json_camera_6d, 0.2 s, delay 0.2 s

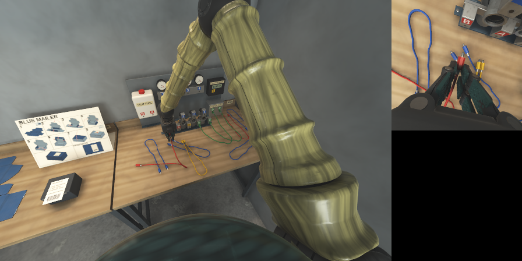R -163 39 887, -4 63 78, 95 -22 23, 12. Base. Head -17 44. Camera 760, 0 -72 -69
{"arm": {"position": [-0.163, 0.039, 0.887], "rotation": [-0.319, -0.744, 0.588, 0.947, -0.224, 0.230], "gripper": 0.012}, "base": [0.000, 0.000, 0.000], "head": [-0.295, 0.767]}

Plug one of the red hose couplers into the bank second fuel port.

{"arm": {"position": [-0.180, 0.060, 0.946], "rotation": [-0.318, -0.749, 0.581, 0.947, -0.223, 0.231], "gripper": 0.000}, "base": [0.000, 0.000, 0.000], "head": [-0.294, 0.767]}
